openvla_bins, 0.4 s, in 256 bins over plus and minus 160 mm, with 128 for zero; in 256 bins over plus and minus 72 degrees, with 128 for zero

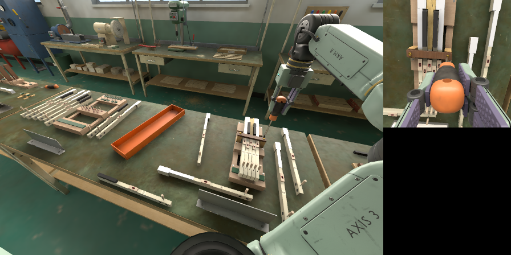R 332 -78 540, 0 75 66, 96 18 -20, 31. Base. Camera 540, 0 -76 -66

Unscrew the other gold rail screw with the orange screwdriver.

130 129 126 128 195 187 45 128 128 128
